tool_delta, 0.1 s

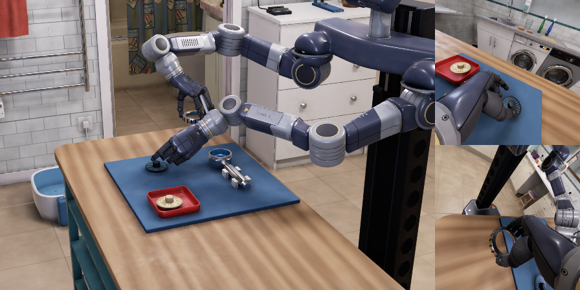R -69 719 1947, 0 100 0, 96 0 -28, 69, tips 15 7 125, 21 91 125, 4 90 126, -12 86 122, -27 86 110. L -155 751 1718, -69 64 34, 45 0 89, 30, tips 15 -15 125, 15 -78 125, 6 -44 74, -10 -41 66, -22 -39 60. Base. Camera 817, 0 39 92, 100 -1 0

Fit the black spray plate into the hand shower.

R500500500500500500485t501529496i499478499m500490499r500500500l500502499 L500505504498501500501t500500500i500500500m500499500r500500500l501500499 B500500500
